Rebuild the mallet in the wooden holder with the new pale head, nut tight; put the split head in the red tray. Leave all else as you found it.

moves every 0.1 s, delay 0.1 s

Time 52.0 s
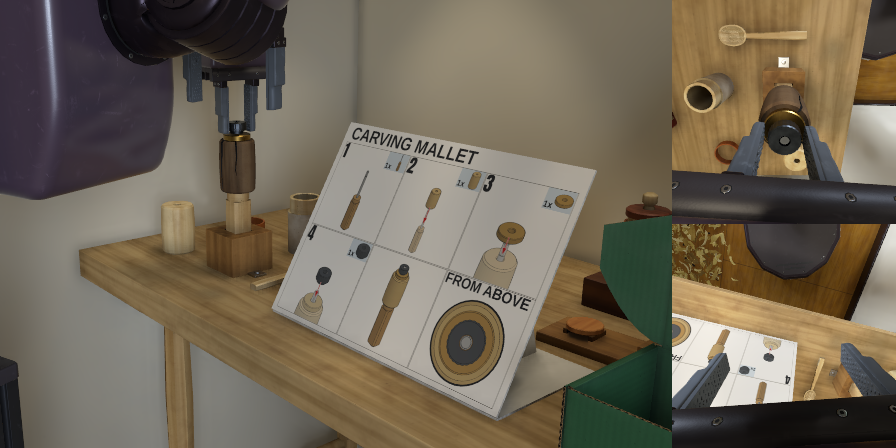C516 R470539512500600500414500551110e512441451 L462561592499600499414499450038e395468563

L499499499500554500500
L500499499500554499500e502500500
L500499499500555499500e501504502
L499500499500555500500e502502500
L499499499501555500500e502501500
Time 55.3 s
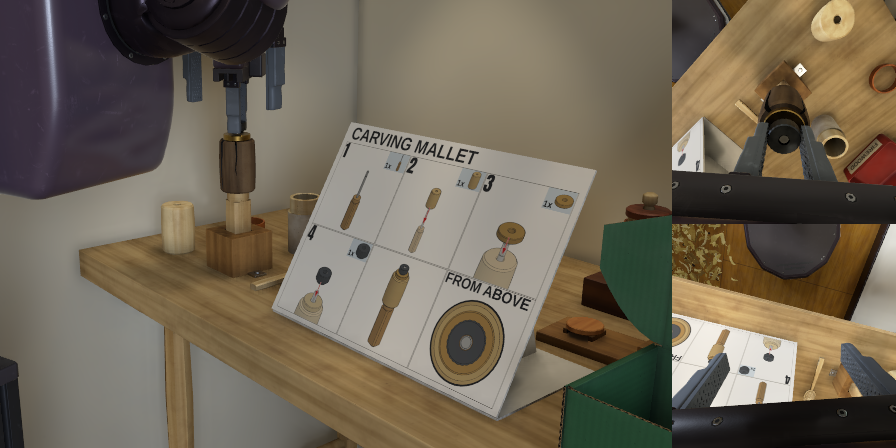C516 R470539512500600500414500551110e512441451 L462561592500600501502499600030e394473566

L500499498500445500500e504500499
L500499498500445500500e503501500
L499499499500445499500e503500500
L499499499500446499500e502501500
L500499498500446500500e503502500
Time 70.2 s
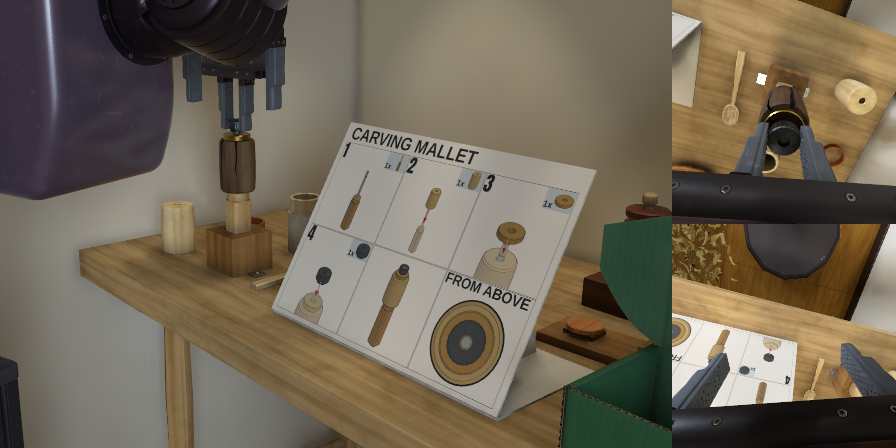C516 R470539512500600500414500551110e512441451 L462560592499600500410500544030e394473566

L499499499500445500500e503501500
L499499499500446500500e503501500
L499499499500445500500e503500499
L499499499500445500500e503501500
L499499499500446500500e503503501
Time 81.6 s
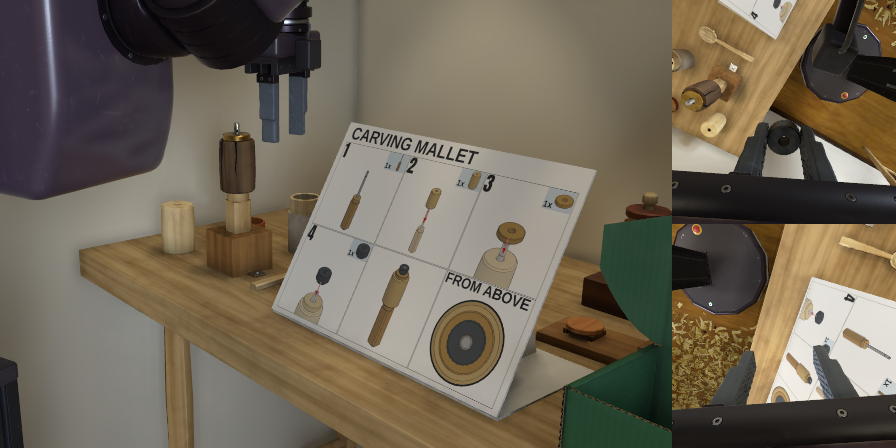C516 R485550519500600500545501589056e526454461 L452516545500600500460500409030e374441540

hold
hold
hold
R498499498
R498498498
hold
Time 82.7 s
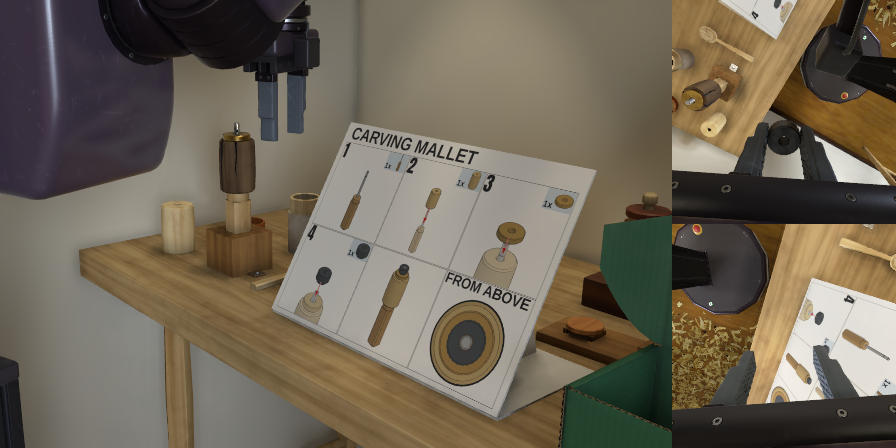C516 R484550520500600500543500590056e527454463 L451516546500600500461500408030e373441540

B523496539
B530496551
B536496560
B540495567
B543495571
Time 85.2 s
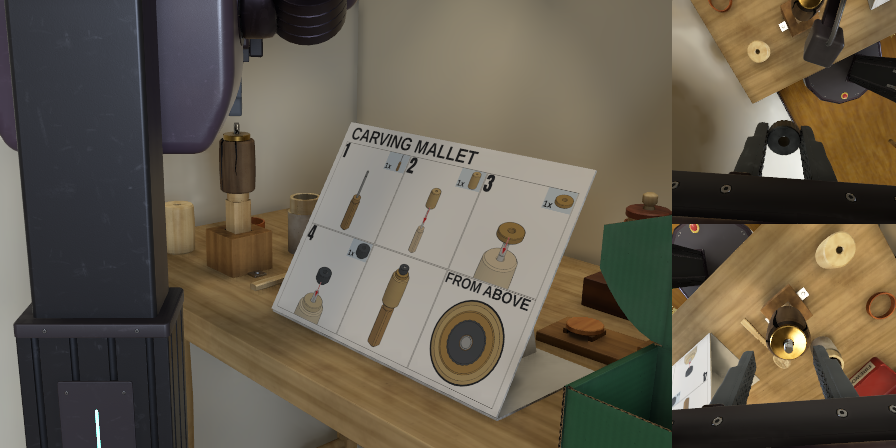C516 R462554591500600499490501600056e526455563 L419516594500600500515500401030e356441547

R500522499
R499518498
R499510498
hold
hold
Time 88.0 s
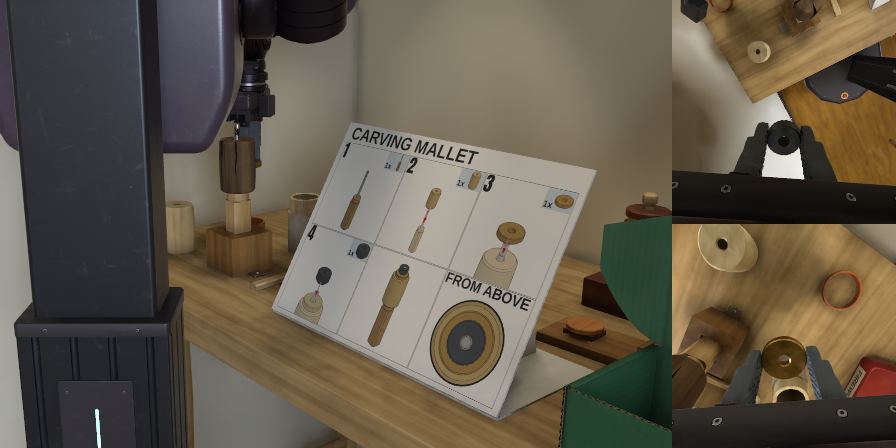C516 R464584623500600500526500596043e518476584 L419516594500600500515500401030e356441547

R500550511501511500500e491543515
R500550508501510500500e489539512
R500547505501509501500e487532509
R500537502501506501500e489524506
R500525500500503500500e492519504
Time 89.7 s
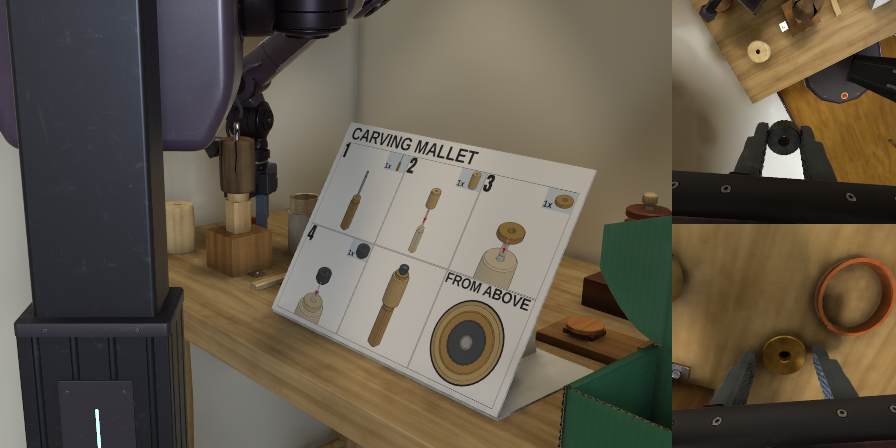C516 R464615629500600500546500589056e511502592 L419516594500600500515500401030e356441548

R502452497500492500506
R503447496500491500500
R504448494500491500500
R507448492500491500500
R509449490499491500505e512469484
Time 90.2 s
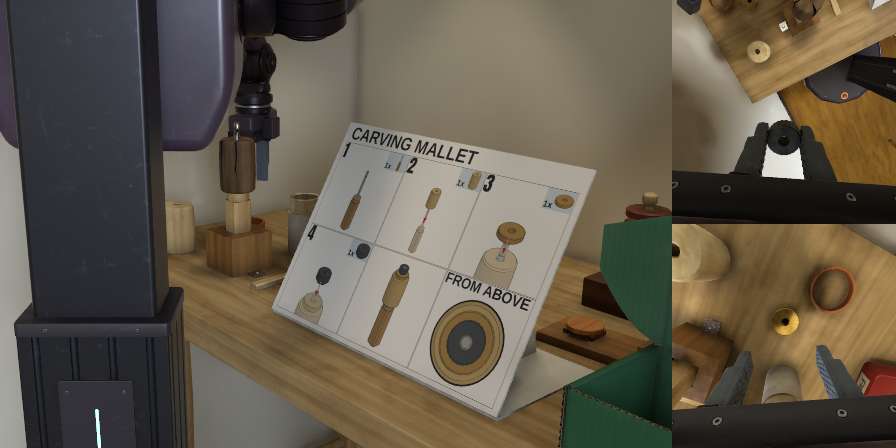C516 R466588627500600501532499595062e518486587 L419516594500600500515500401030e356441548

R511450486499491500500
R512452481500491499503
R512455475500490500500
R511459468499490500500
R505467461499491500500
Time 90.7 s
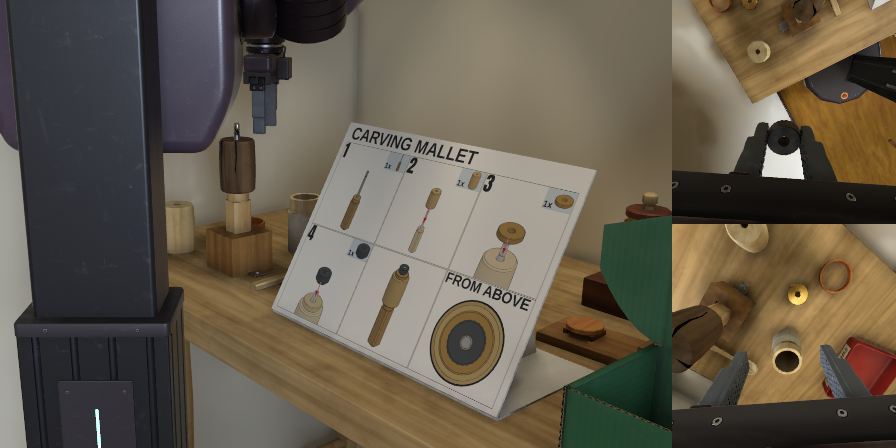C516 R472562617499600501514499599070e528471576 L419516594500600500515500401030e356441547

R497476455499491500505
R485487454499491499500e502490490
R476494459500492499500e492491499
R475499469500493500500e488494505
R480500480499495500500
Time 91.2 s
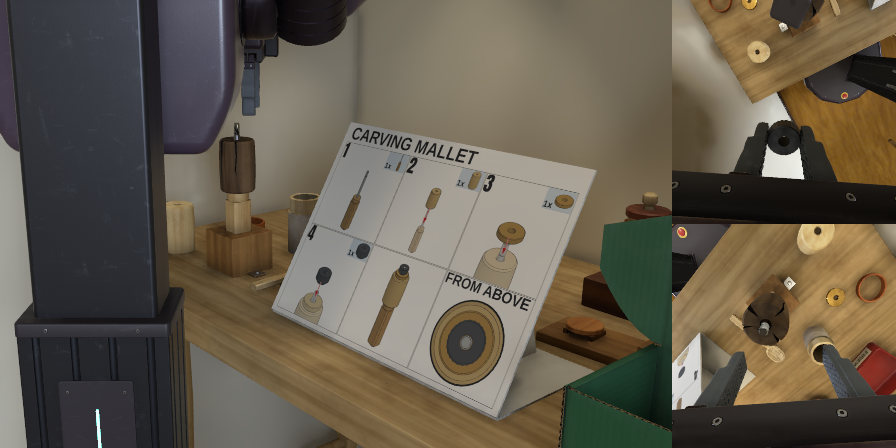C516 R465553594500600501497499600075e532464568 L419516594500600500515500401030e356441547

R489501490
hold
hold
hold
hold
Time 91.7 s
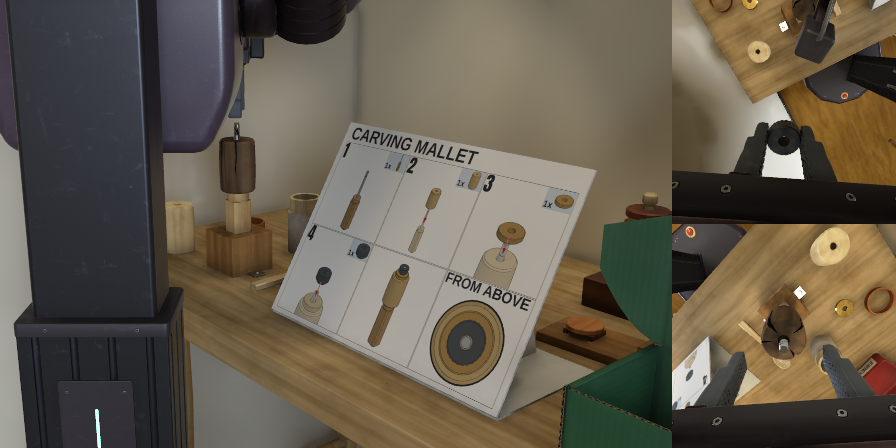C516 R462554592500600500495500600075e530464569 L419516594500600500515500401030e356441548

hold
R499499499
hold
R499499499
R499499500
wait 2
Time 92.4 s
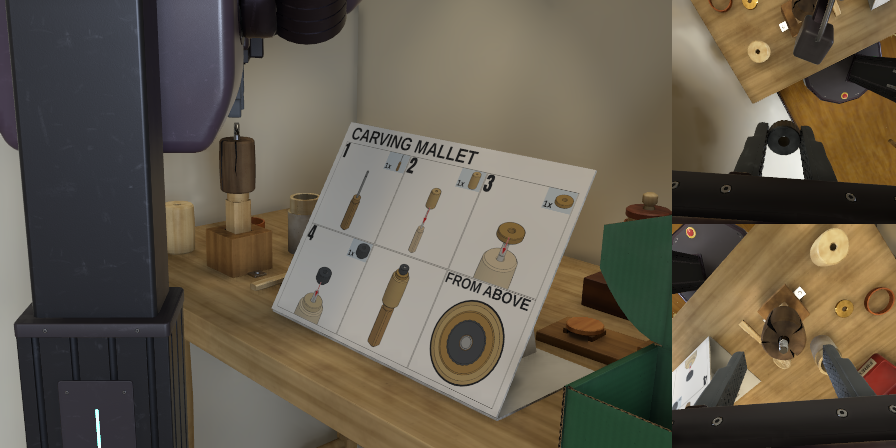C516 R462553592500600500495500600075e530463569 L419516594500600500515500401030e356441547

hold
R500509498
R500518498
R500524498
R499525498
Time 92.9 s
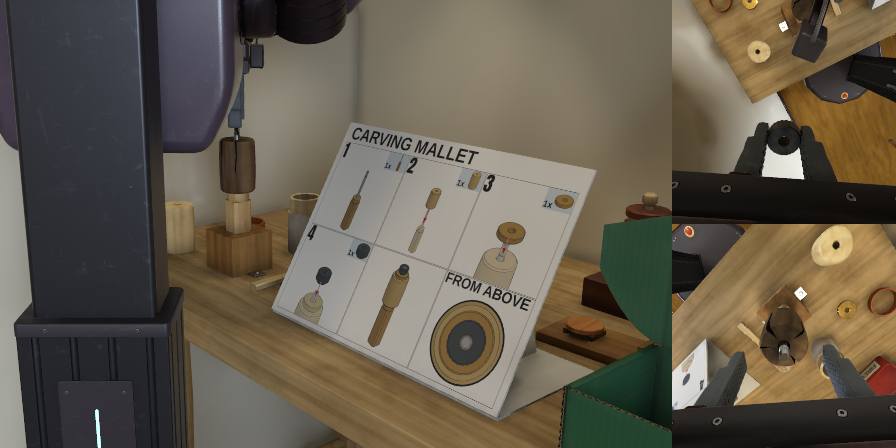C516 R462559592500600500495500600075e530465571 L419516594500600500515500401030e356441547

R499525498
R500523499
R500520499
R500516498
R499509499
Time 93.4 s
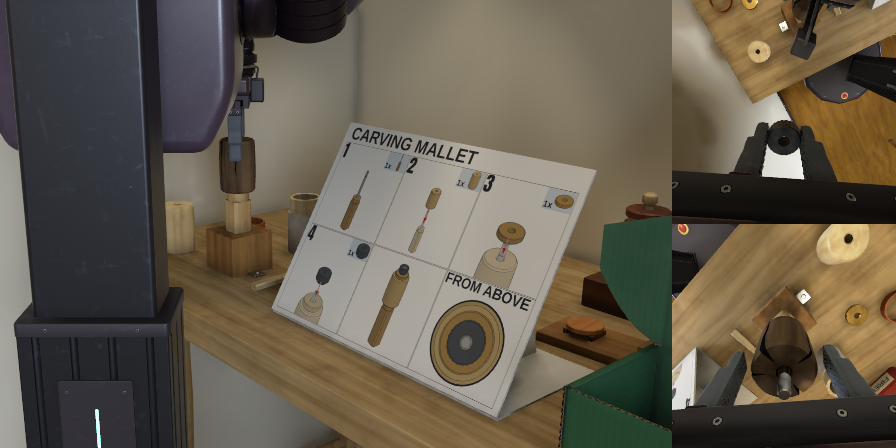C516 R462572592500600500495500600075e528471576 L419516594500600500515500401030e356441547

hold
R500499499
R500499499501500500470
R500499499
R500499499500500500500
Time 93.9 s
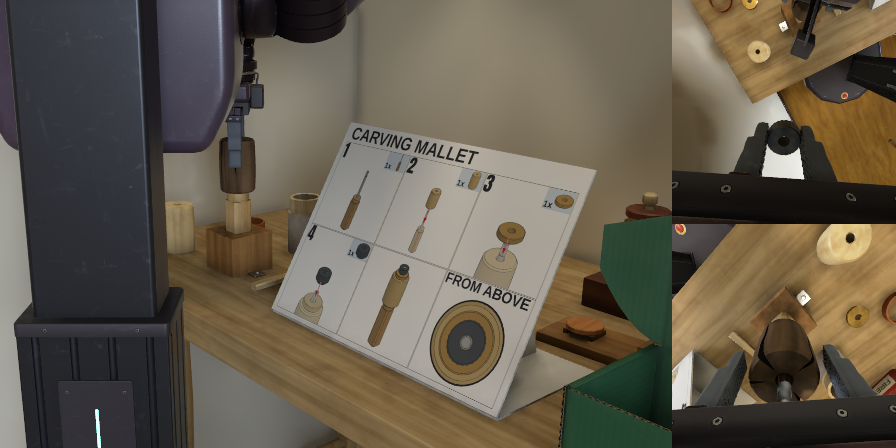C516 R462573592500600500495500600075e527473577 L419516594500600500515500401030e356441547

hold
hold
hold
hold
hold
hold
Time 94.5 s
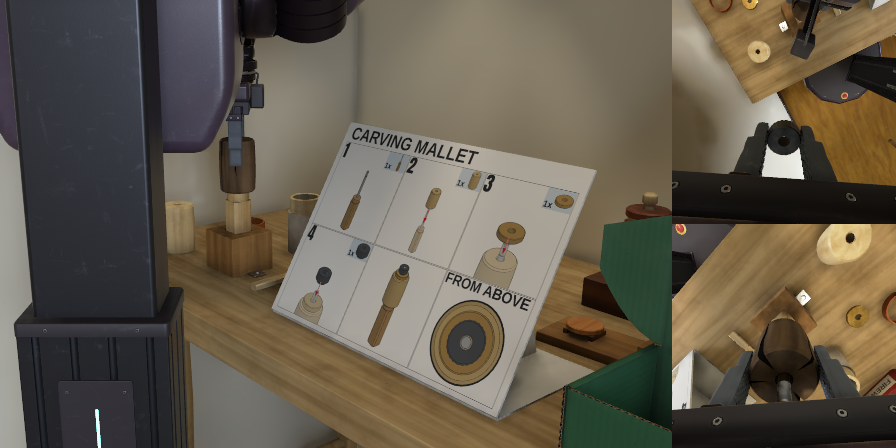C516 R462573592500600500495500600058e527473577 L419516594500600500515500401030e356441547

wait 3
R500487498e500492495
R500473498e502486489
R499462499e504483486
R499456498
R500454499
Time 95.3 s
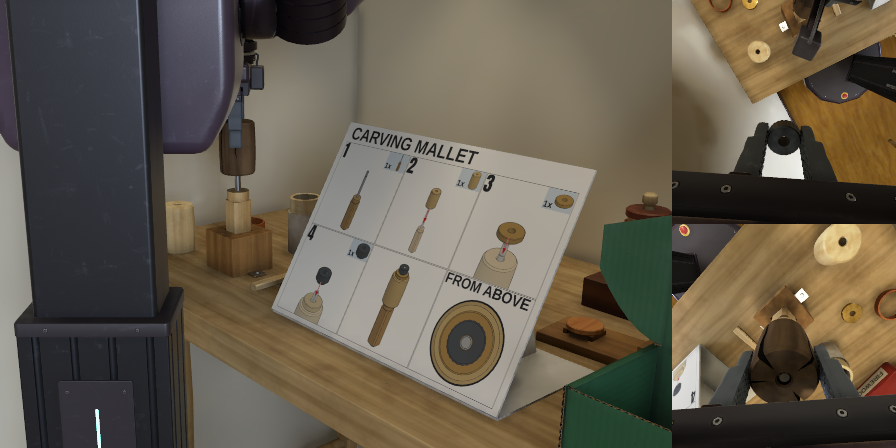C516 R462563592500600500495500600057e529468573 L419516594500600500515500401030e356441547

R500455499e499474478
R501459501500502500500e497474478
R504464504500504500500e497479480
R514473516499509500500e499485483
R525483529500514500500e502494490
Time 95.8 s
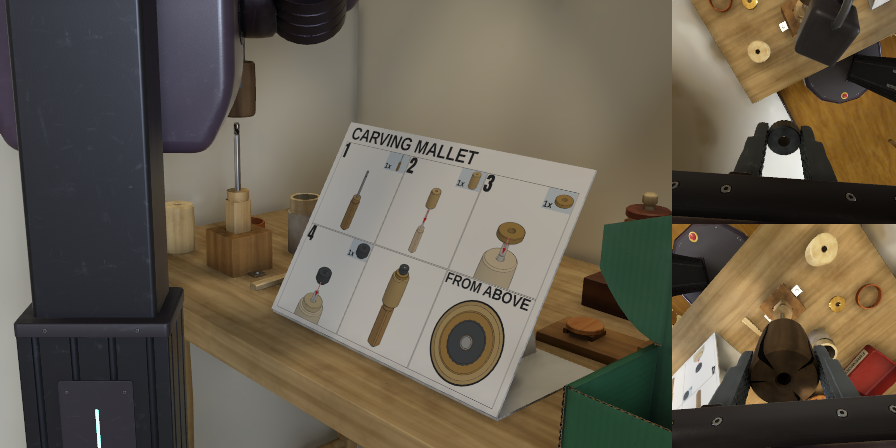C516 R463541593500600500498500600057e530456561 L419516594500600500515500401030e356441547

R533495537500517500500e505503499
R536505540500518499500
R536514539501518499500
R534519537501518499500
R533522536501519500500
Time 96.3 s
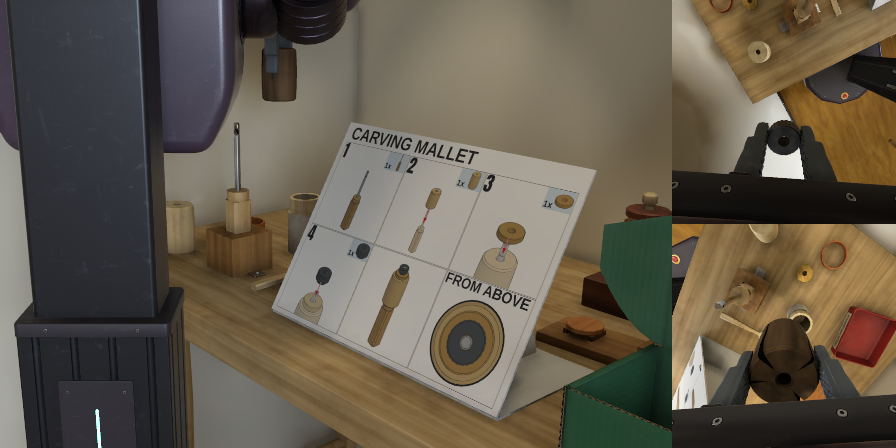C516 R480540613500600499528501596057e533457560 L419516594500600500515500401030e356441548

R531525535501519500500
R530529534501518499500
R530532534500518499500
R528533532500518500500
R527535531501518500500
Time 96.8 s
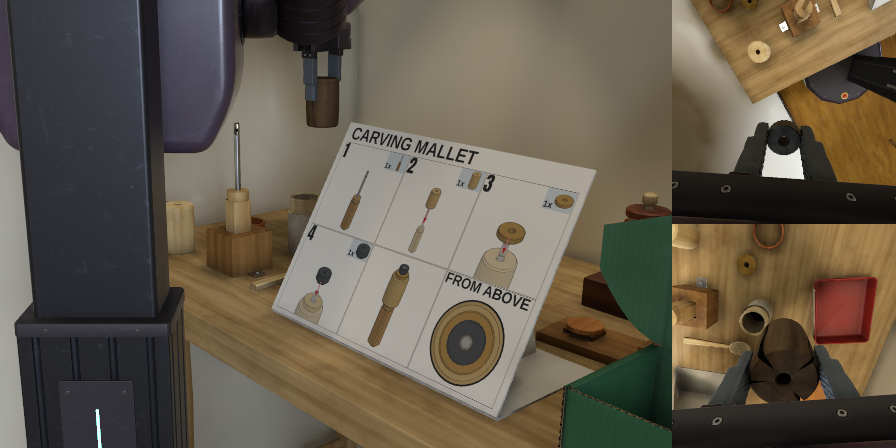C516 R498554632500600499560501580057e533466569 L419516594500600500515500401030e356441547

R526536530501518499500e496533522
R525538529501518499500
R524539527501518500500
R521538525501517500500e487536521
R515531519501514499500e489535517
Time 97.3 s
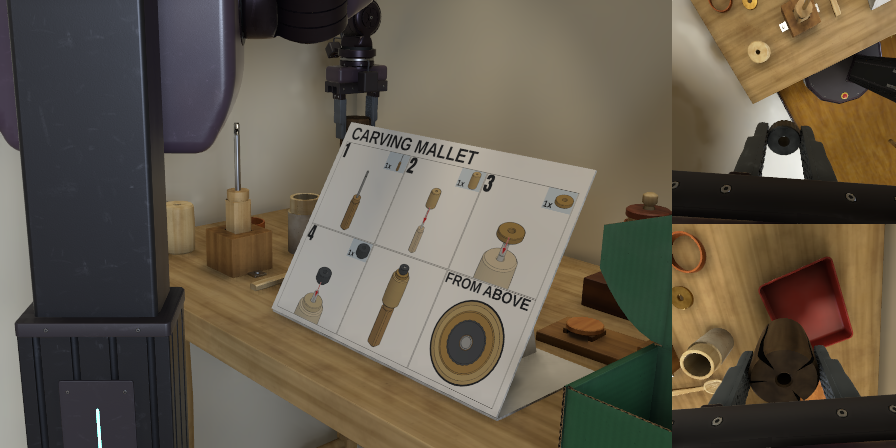C516 R513575649500600499583501555057e530482579 L419516594500600500515500401030e356441547

R510522512501510499500
R504510505501505500500
hold
R498499498500500500500
hold
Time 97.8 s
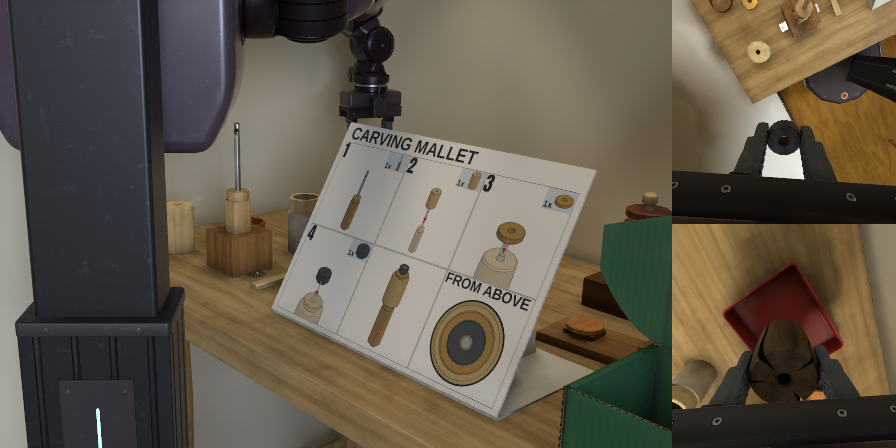C516 R518585656500600500591500541057e528492584 L419516594500600500515500401030e356441547

hold
hold
hold
hold
R498498497
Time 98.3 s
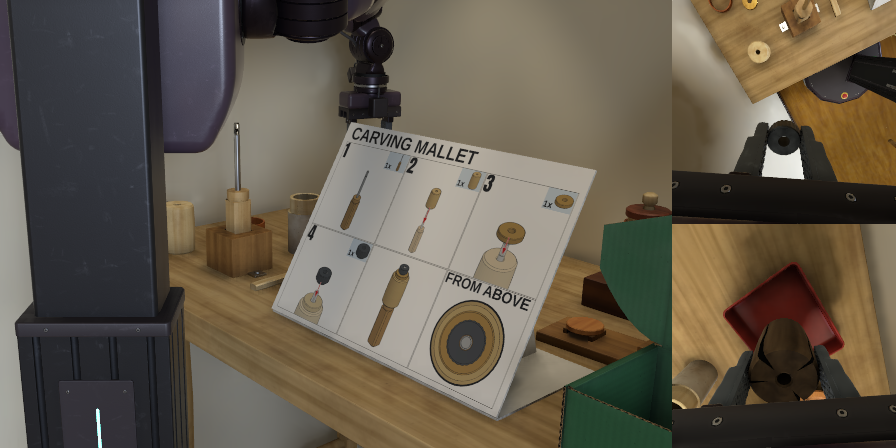C516 R518585656500600500591500542057e527492584 L419516594500600500515500401030e356441547

hold
hold
hold
R502507499
R504516498
R502527498e497522505
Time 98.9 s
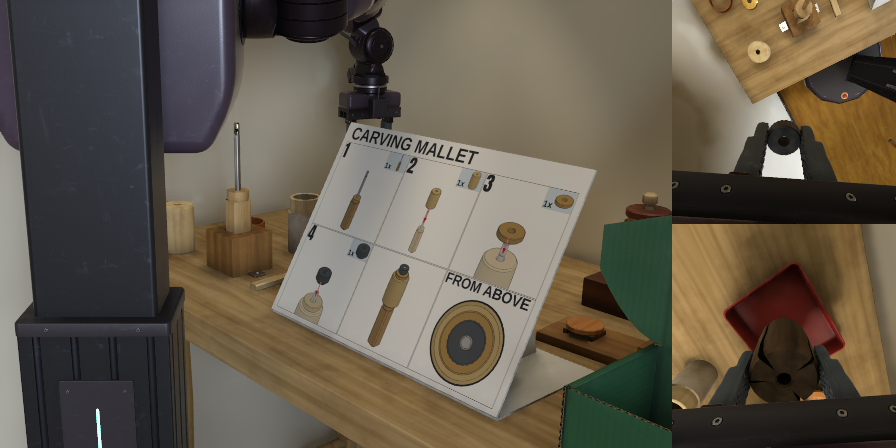C516 R518587655500600500591500542057e527493584 L419516594500600500515500401030e356441547

R500533499e496527507
R499531498
R499523498
R499515498
R499510498501500500518
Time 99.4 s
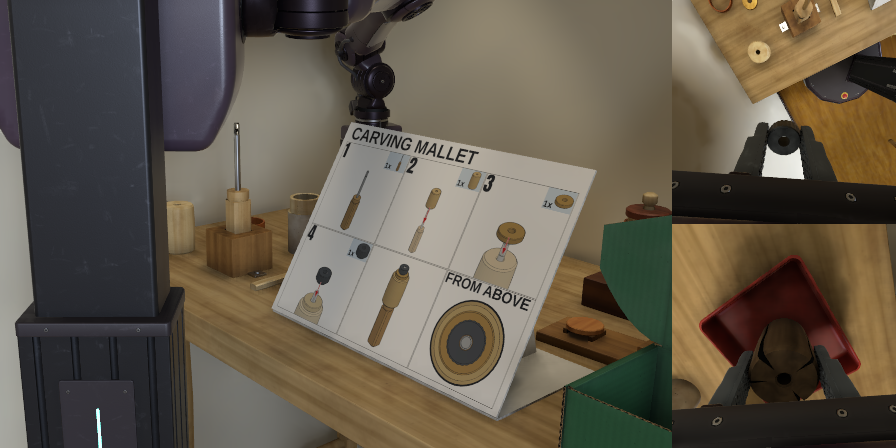C516 R519603655500600499591500542057e526503586 L419516594500600500515500401030e356441548

R499505498
hold
hold
hold
hold
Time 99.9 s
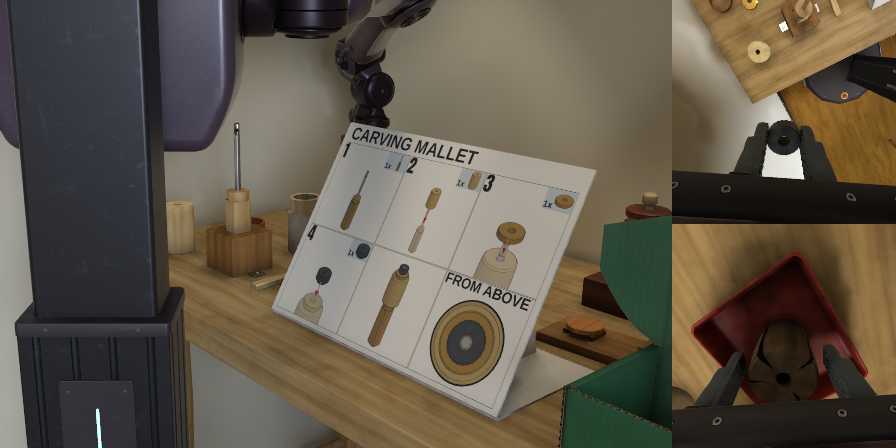C516 R519606655500600500591500542075e526505586 L419516594500600500515500401030e356441548

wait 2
R500486498 L499499492500495500500
R500473498 L499499485500488500500
R498462498500498500500 L498499477500482500500
R494457496500495499500 L498500472500477500500
R483458491500491499500 L499500471500476500500e490506497
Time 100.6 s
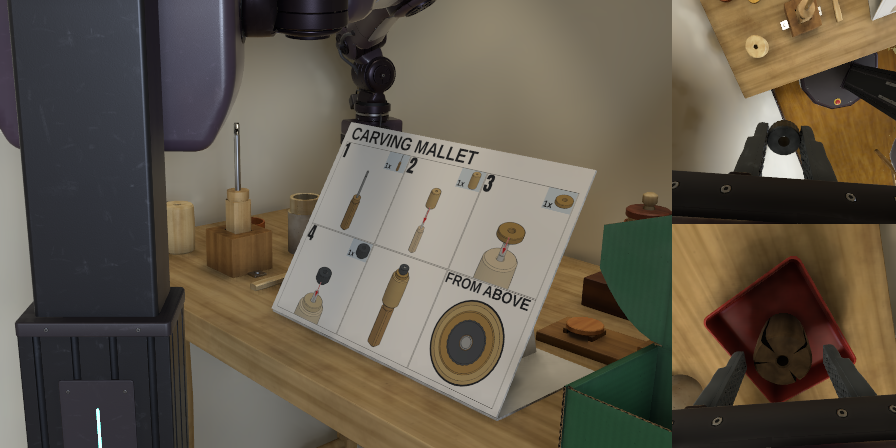C516 R519596655500600500590500543075e528499585 L419516588500600500531500405030e353442547

R470466485499487500500 L499499472500477500500e492505497
R460477480499485500500 L499499478500482500500e493503499
R454486477500485500500 L499499485500487500500
R451495476500484500500e493491502 L499500492
R450500476500484500500 L500500497499498500500
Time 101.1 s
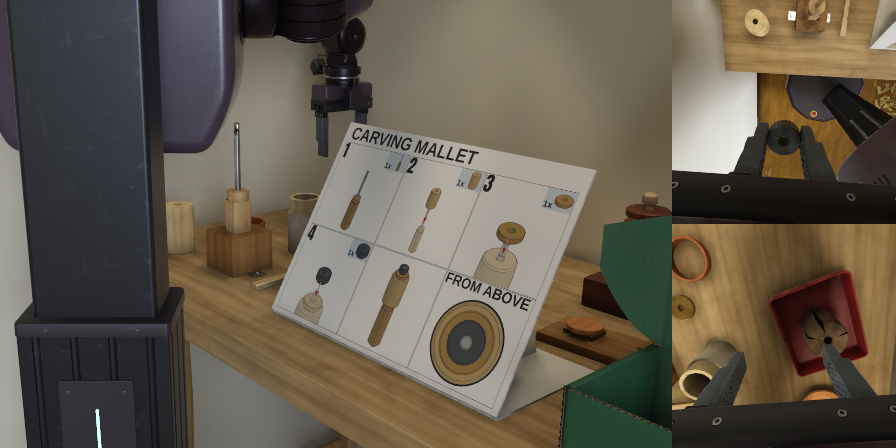C516 R502580647500600500578499563075e530489582 L419516576500600501563501423030e347444546

R450502476500484500500
R451504476499484500500
R451506476499485500500
R451507476500485500500
R451508476500484500500
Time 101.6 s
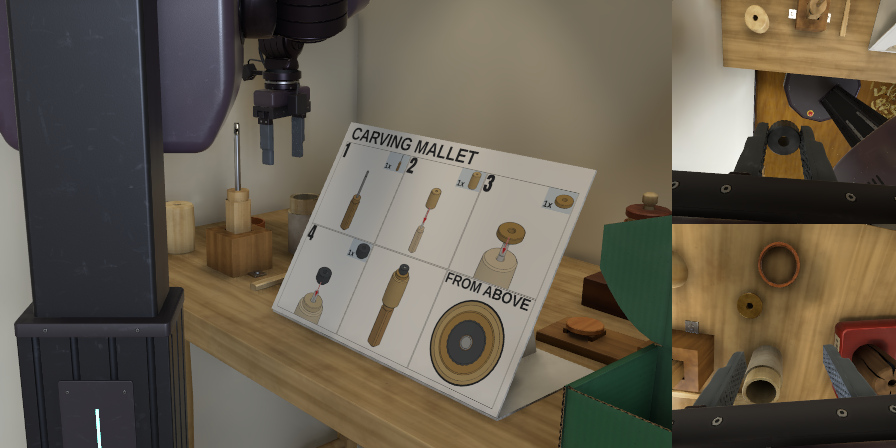C516 R475582635501600500556500583075e523487585 L419516576500600500565500424030e348444546

R451508476500484501500
R452509476500484501500e469502510
R452509477500484500500
R453509476500485500500
R455509478500486500500
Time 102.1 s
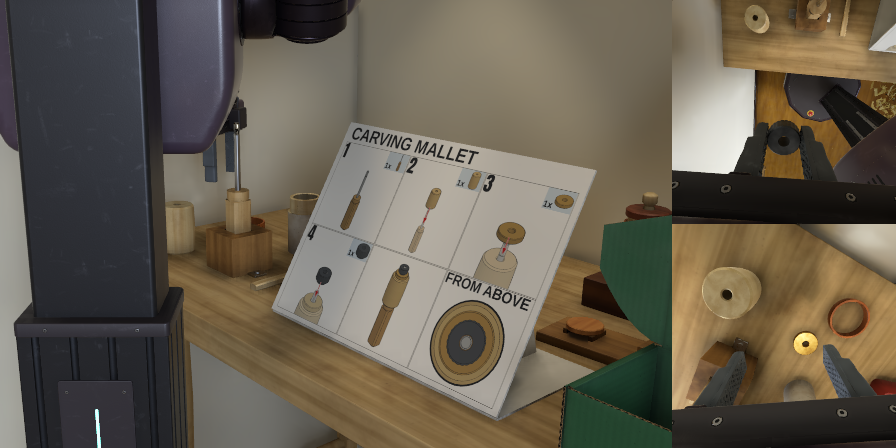C516 R446588622501600500525500597075e504489591 L419516576500600500565500424030e348444546

R465508482500488500500
R477505487500492501500
R489502493500496501500
hold
hold
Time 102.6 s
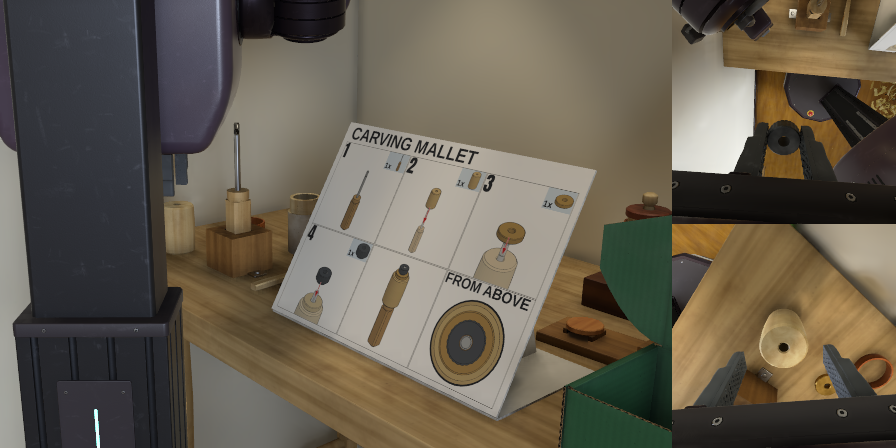C516 R432591615501600500509500600075e495491593 L418516576500600500565500424030e348444546

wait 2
R500499499
hold
R501499500
R502499500
hold
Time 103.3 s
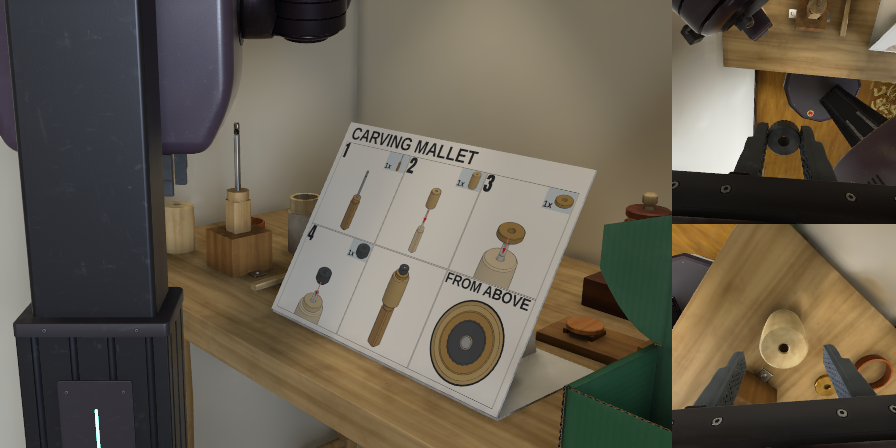C516 R432591615500600500509500600075e495491593 L419516576500600500565500424030e348444546

hold
hold
R502509498
R503520498
R502526498
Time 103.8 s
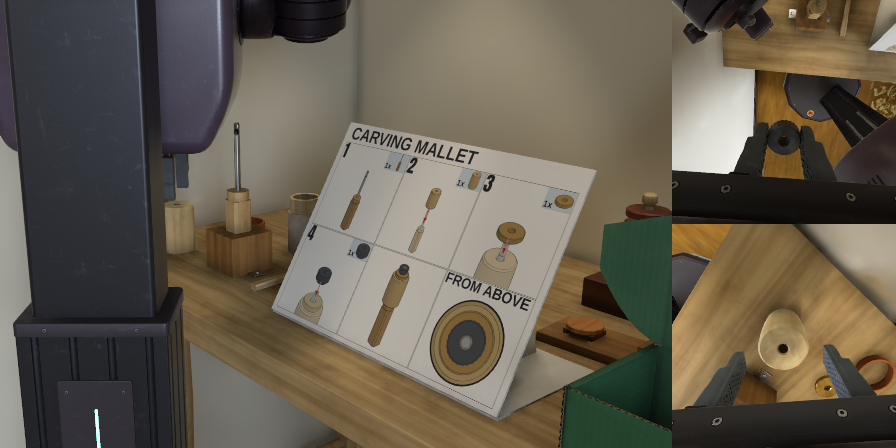C516 R433595615500600500509500600075e495493593 L419516576500600500565500424030e348444546

R501525498
R500523499
R501519499
R500511499
hold
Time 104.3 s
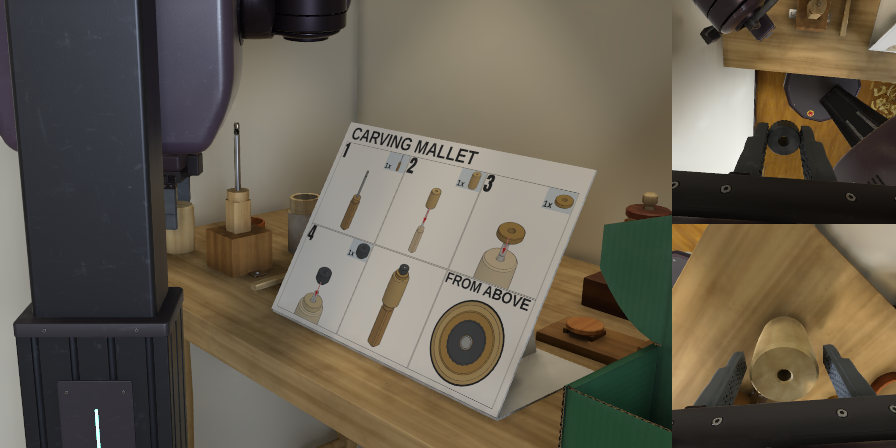C516 R433606615501600500509500600075e493499594 L419516576500600500565500424030e348444546

hold
R501499499500500500469
hold
hold
hold
hold
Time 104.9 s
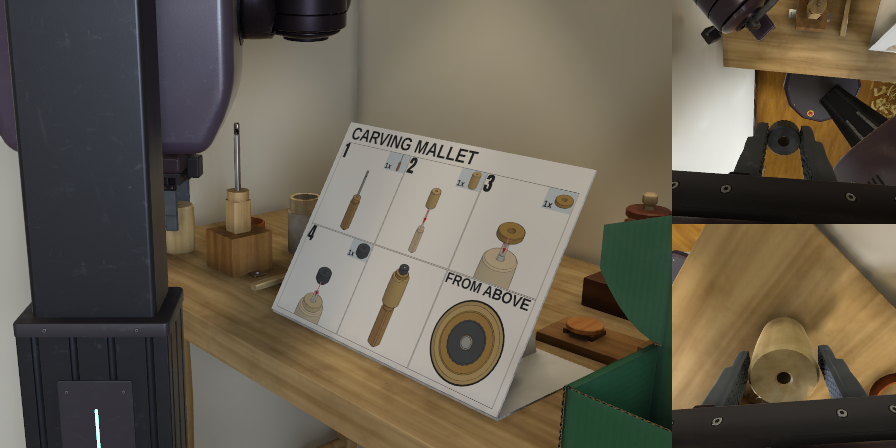C516 R433607615500600500509500600059e493500594 L419516576500600500565500424030e348444546

hold
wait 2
R501487499
R501473499500500501500
R501460499
R502452497500501500500
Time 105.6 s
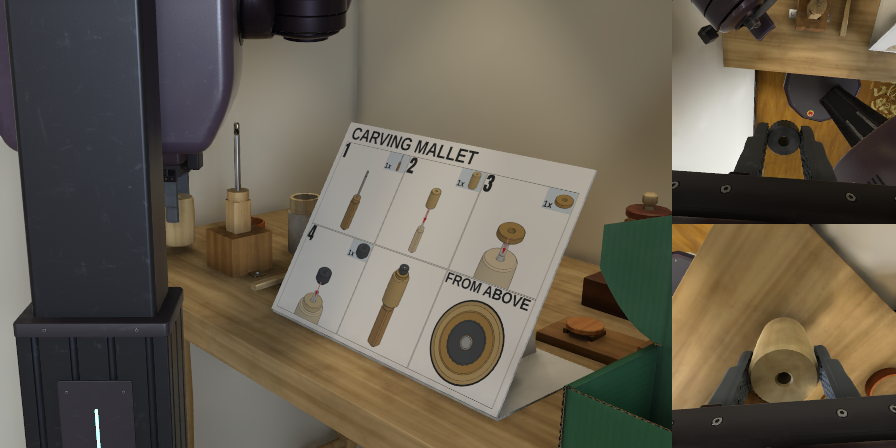C516 R433601615500600500509500600058e495497594 L419516576500600500565500424030e348444546

R504447495500502500500
R507446493500502500500e513469491
R511446492500502500500e513463487
R514447489499502500500e514460483
R516448487499503500500e515458479
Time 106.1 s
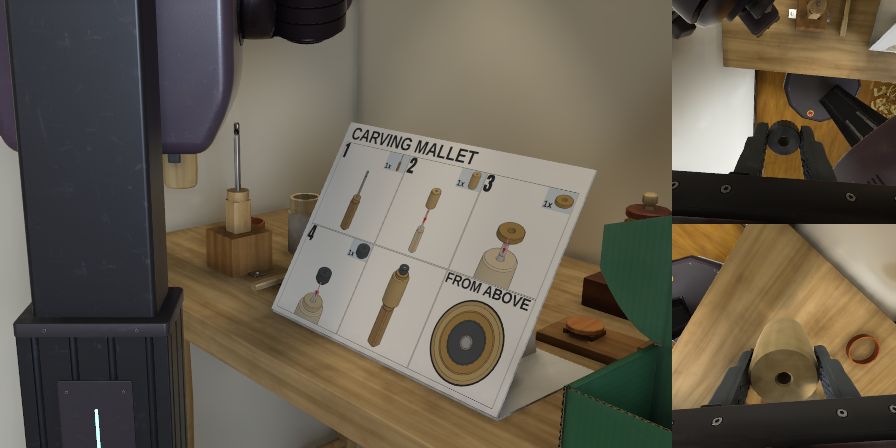C516 R437571612499600501513499599058e504475587 L419516576500600500565500424030e348444546

R518449485500503500500e517462476
R521451483500502500500e520464472
R525454480500502500500e522465467
R530459476500503500500e527471465
R534468473499503500500e532484468
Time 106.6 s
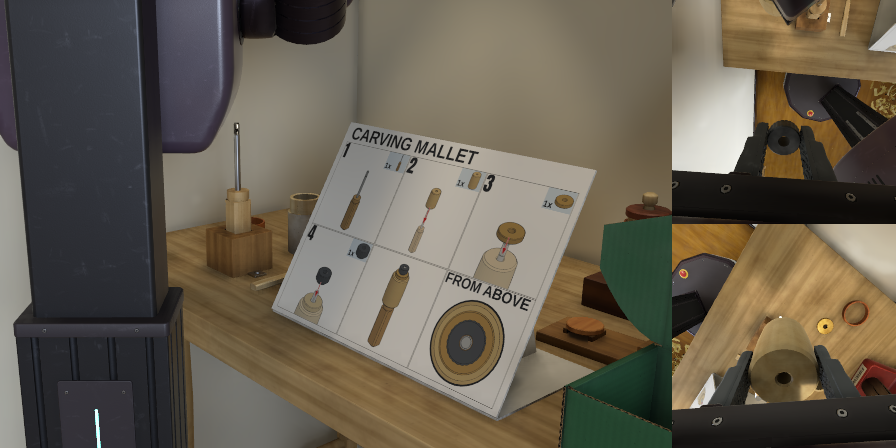C516 R446547604499600501517499599058e514459574 L419516576500600500565500424030e348444546

R534485474499502500500e533497476
R530502477499501500500
R519512486
R507514494500501499500
R500509498
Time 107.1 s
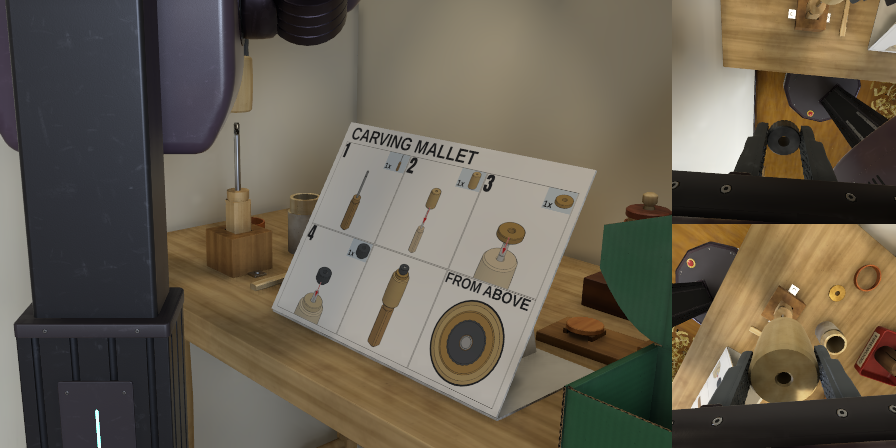C516 R462541592499600500520500598058e530457562 L419516575500600500565500424030e348444546

hold
R499499498
hold
hold
hold
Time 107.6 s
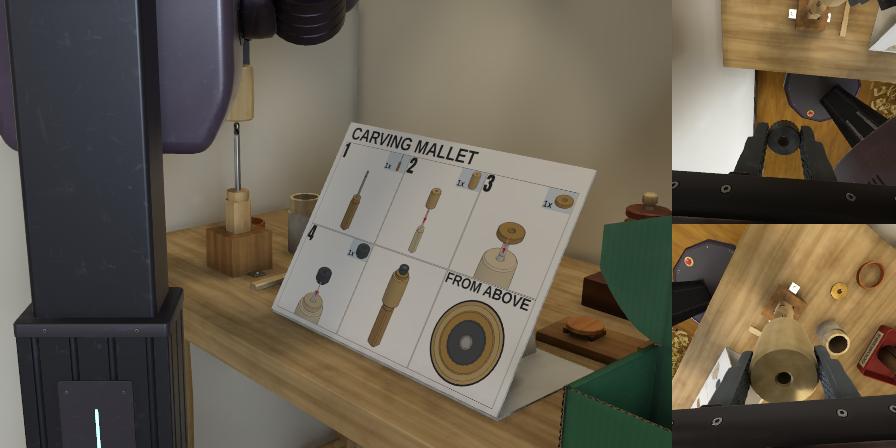C516 R462544592500600500521500598058e530458563 L419516576500600500565500424030e348444546

R500500499
R499502499
R499504499
R500505499
R500505498
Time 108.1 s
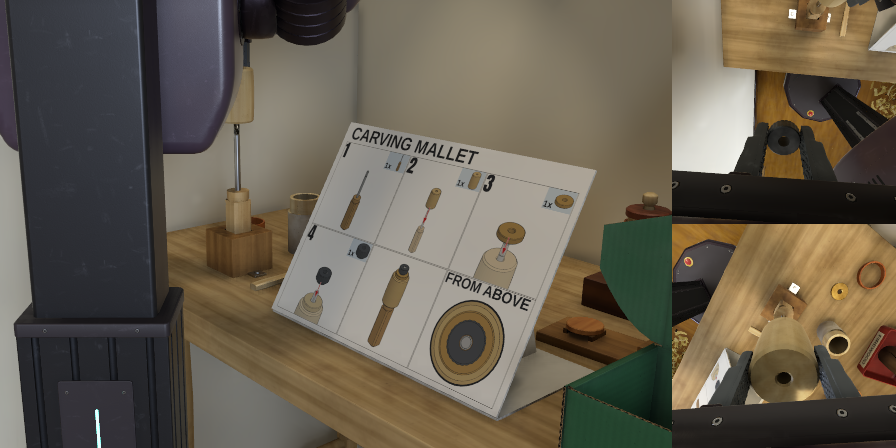C516 R462545592500600500521500598058e530458564 L419516576500600500565500424030e348444546

R500504498
R500504499500500501500
R500504498501500502500
R501503497503500502500
R501503497503500502500
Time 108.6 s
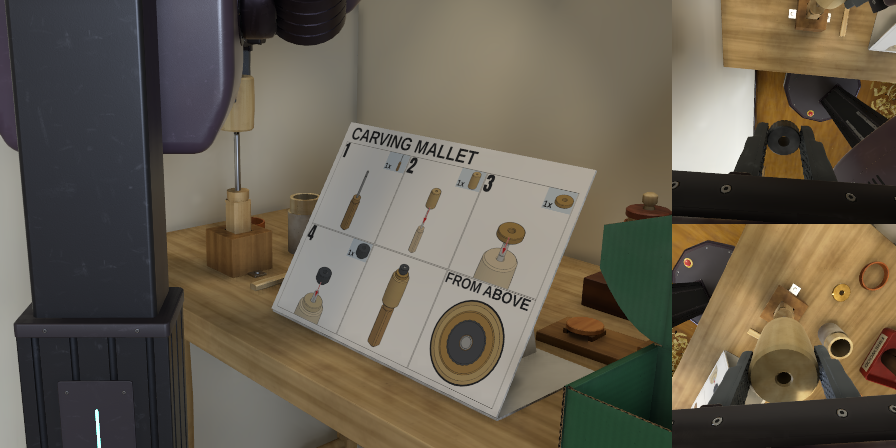C516 R462548592498600501521500598058e531460565 L419516576500600500565500424030e348444546

R501503497503500502500
R501504497502500502500
R500504498
R500504499499500499500
R499504500498500498500
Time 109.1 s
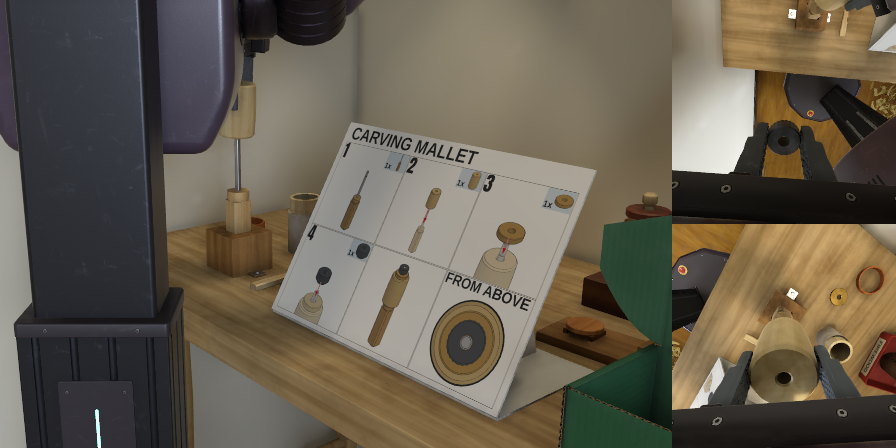C516 R463551591495600505521496598058e534462564 L419516576500600500565500424030e348444546

R498504501498500498500
R498503501497500498500
R498503500497500498500
hold
hold
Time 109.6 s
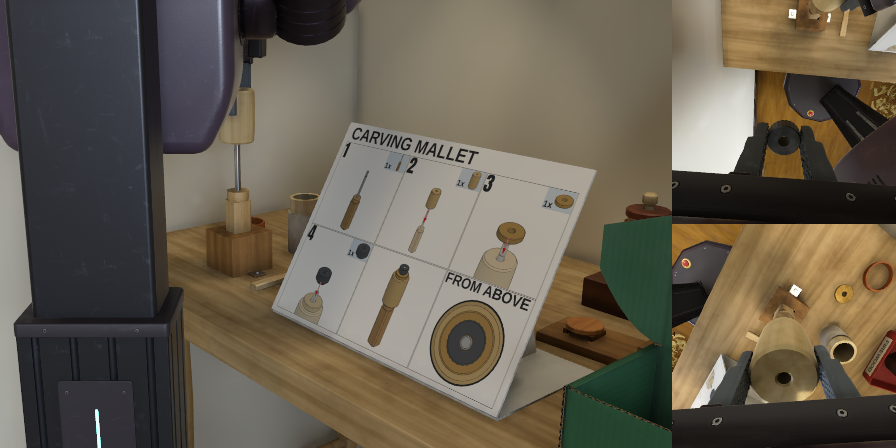C516 R462553592499600500521500598058e530462567 L419516576500600500565500424030e348444546

hold
R500509499
R500520499500500499500e494505509
R500528499e492508512
R500530499e493512514
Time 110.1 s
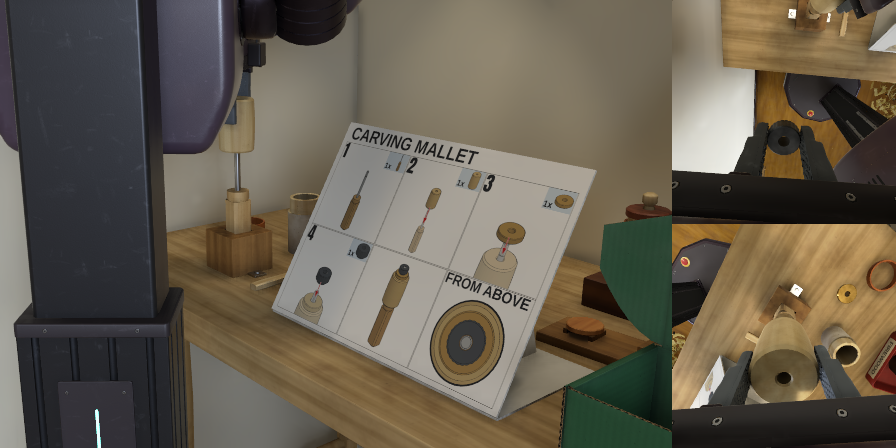C516 R462558592500600500521500598058e529463569 L419516575500600500565500424030e348444546

R500528499501500500500e494512513
R500523499
R500515498
R500509498500500500518
R500504499
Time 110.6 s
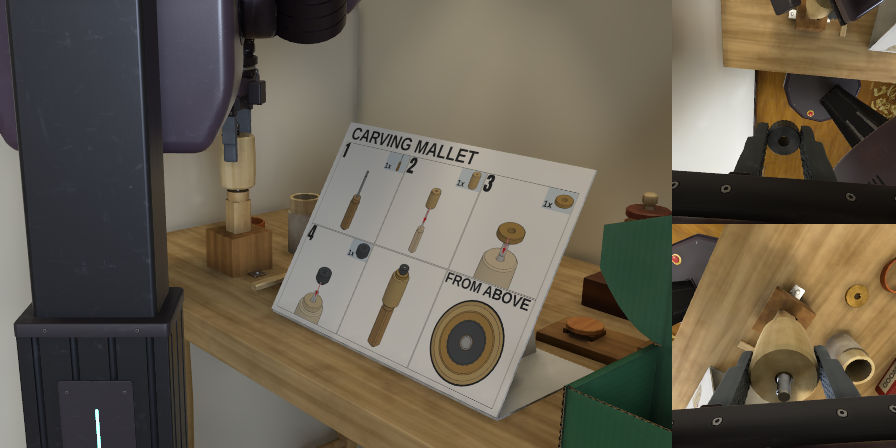C516 R462572592500600500521500598058e526468575 L419516576500600500565500424030e348444546

hold
hold
hold
hold
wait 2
R500488498
